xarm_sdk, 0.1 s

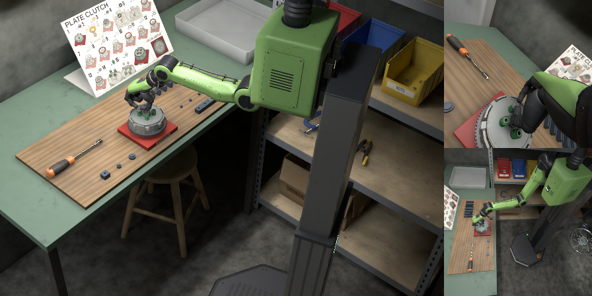R 585 -174 964, 0 0 -100, 100 -6 0, 4, tips 18 33 106, 19 58 108, 7 45 70, -10 42 62. Base. Camera -223 1238 2317, 24 -68 -69, -93 -37 4
arm.set_servo_cartesian([584.5, -173.8, 963.9, -179.8, -0.2, 86.8])
arm.set_gripper_position(33)
arm.move_thumb(18.0, 32.7, 106.0)
arm.move_index(18.7, 58.2, 107.8)
arm.move_middle(6.6, 44.6, 69.9)
arm.move_ring(-10.0, 41.5, 61.7)
base.move(0.0, 0.0, 0.0)

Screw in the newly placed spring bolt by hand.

arm.set_servo_cartesian([585.2, -174.3, 964.2, -179.7, -0.2, 86.8])
arm.set_gripper_position(23)
arm.move_thumb(9.3, 33.2, 106.1)
arm.move_index(26.5, 56.1, 107.8)
arm.move_middle(6.6, 44.6, 69.1)
arm.move_ring(-10.0, 41.5, 61.8)
